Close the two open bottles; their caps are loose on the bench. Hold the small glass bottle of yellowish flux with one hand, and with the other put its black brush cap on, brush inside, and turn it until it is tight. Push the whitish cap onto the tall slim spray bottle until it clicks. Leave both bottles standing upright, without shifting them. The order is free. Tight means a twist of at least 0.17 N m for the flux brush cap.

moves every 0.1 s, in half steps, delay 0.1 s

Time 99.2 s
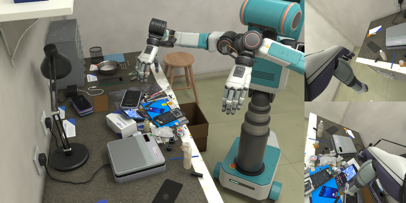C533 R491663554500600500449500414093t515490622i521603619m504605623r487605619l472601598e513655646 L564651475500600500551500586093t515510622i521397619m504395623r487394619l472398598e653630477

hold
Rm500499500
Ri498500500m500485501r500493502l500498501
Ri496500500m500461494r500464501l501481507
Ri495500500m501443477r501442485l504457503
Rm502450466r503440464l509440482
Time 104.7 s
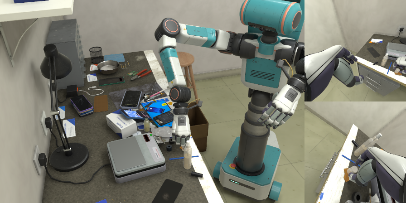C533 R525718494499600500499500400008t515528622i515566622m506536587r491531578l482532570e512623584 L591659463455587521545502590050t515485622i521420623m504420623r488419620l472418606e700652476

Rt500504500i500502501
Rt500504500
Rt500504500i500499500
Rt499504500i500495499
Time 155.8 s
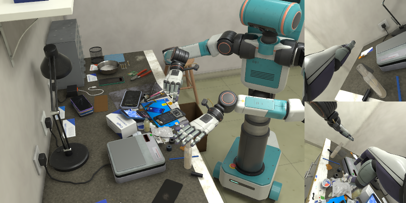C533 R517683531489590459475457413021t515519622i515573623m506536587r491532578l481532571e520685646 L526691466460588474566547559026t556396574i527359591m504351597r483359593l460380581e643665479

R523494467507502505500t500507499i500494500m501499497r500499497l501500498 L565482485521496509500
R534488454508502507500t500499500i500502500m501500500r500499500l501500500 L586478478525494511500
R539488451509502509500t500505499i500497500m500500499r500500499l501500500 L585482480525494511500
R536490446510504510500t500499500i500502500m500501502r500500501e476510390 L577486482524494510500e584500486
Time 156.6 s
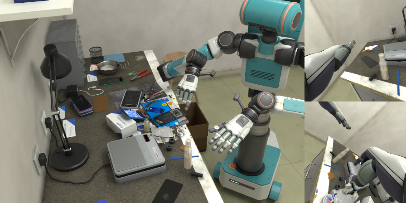C533 R530680510476593473476467409015t515524622i515571623m507537587r492531578l481532571e513688606 L556685459448586499554534577026t556396574i527359591m504351597r483359593l460380581e676667474

R540512407519504517500 L598502478530494513500e604498518
R535520407519504517500 L598506478530494513500
R529526408519504517500 L596508479529494511500
R525532409519504517500 L590512480526494511500
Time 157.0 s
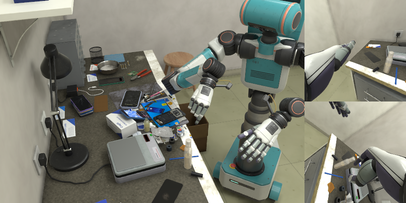C533 R538683490464593488476478405016t515523622i515572623m507537587r492531578l482532570e519687575 L577686454440578515547520586026t556396574i527359591m504351597r483359593l460380581e699667478

R519540410519504517500 L575510483524494510500
R512548414519504517500 L559508488518496508500
R496558422516504516500 L533502493509498504500
R483568432515504515500
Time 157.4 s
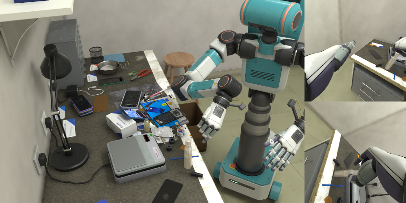C533 R542691470452588504475490404016t515523622i515572623m507537587r492531578l482532570e530684556 L594688451433570525543508590026t556396574i527359591m504351597r483359593l460380581e715665484

R474574446513504511500
R473574460510502510500 L501498502
R479570475508500507500 L503498501500500500500
R487562489505500504500e509514500
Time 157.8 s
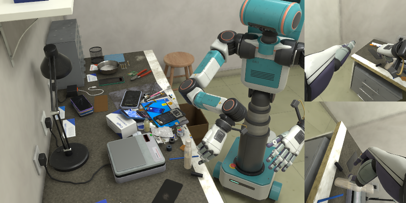C533 R537706458443581515472498404016t515523622i515572623m507537587r492531578l482532570e538684548 L595688451433570526543507590026t556396574i526359591m504351597r483359593l460380581e716665485

R495538496e504508503 L500500500
hold
hold
hold
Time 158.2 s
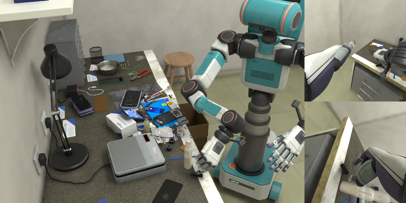C533 R536714456442579517472500404016t515523622i515572623m507537587r492531578l482532570e540685548 L595688451433569526542507590026t556396574i526359591m504351597r483359593l460380581e716665485

hold
hold
Lt503502501i500502502
Lt518519511i499510510m501506506r500506507l500501501
Lt520547530i499519519m502519517r501541525l501514512
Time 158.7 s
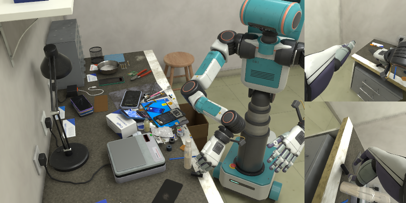C533 R536714456442580516472500404016t515523622i515572623m507537587r492531578l482532570e540686548 L595688450433569526542507590026t556396574i526359592m504351597r483359593l460380581e717665485

Lt499573542i498527521m502531521r505586514l510554520
Lt457586538i498526517m501535518r508593483l518577500
Lt447568520i499519510m501526510r507565462l518567476
Lt456537504r504525474l518531474
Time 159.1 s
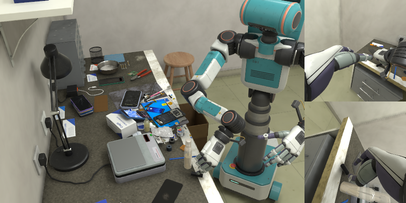C533 R536714456442580516472500404016t515523622i515572623m507537587r492531578l482532570e540686548 L595688450433569526542507590070t561469619i524387615m506381619r487442610l463435602e716665485

Lt478519497l509508484
Lt490508497m500501500r500501497l501502495
R499512503501502502500 Lt497505498r500502494l502501496
R497534502502504503500 Lt498502499
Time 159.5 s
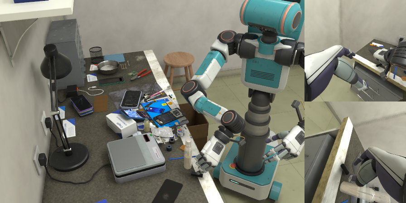C533 R536714456442580516472500404016t515523622i515572623m507537587r492531578l482532570e540686548 L595688450433569526542507590093t517508623i524397619m507395623r491467584l481467574e716665485

R498544501501504506500
R500538500
R500524500
R501512502
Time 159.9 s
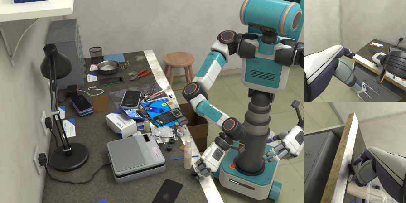C533 R536722457440578519470500405016t515523622i515572623m507537587r492531578l482532570e542689548 L595688451433569526542507590093t515510622i524397619m507395623r491468579l482468571e716665485

hold
hold
R498502501t502504500i500498500
Rt502505500i500496500
hold
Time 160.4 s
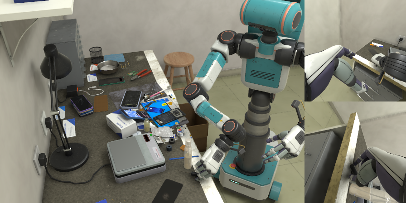C533 R536723457440578519470500405016t513524622i515572623m507537587r492531578l482532570e543689548 L595688451433569526542507590093t515510622i524397619m507395623r491468579l482468571e716665485

Rt502506500i500495500
Ri500494499
Rt502506500
Rt503506500
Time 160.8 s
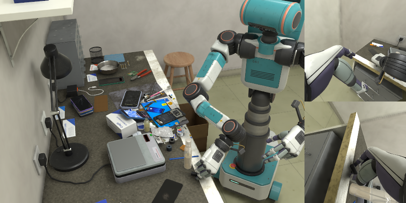C533 R536723457440578519470500405008t512528622i515566623m507537587r492531578l482532570e542689548 L595688451433569526542507590093t515510622i524397619m507395623r491468579l482468571e716665485

Rt503506500i500501500
Rt503506499
Rt503507499
hold
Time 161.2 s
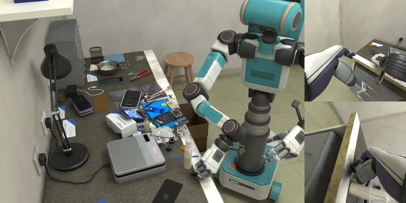C533 R536723457440578519470500405004t512532622i515564622m507537587r492531578l482532570e542689548 L595688451433569526542507590093t515510622i524397619m507395623r491468579l482468571e716665485

Rt503505500
Rt502505500i499506501
hold
Rt503506499
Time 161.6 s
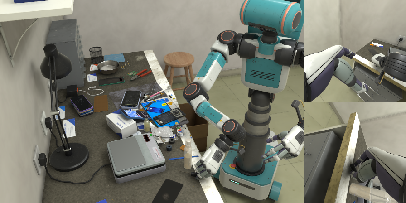C533 R536723457440578519470500405001t512536622i515567623m507537587r492531578l482532570e542689548 L595688451433569526542507590093t515510622i524397619m507395623r491468579l482468571e716665485

Rt503506500i500501500
hold
Rt503506499
Rt503506497i501492499m500499498r500500499
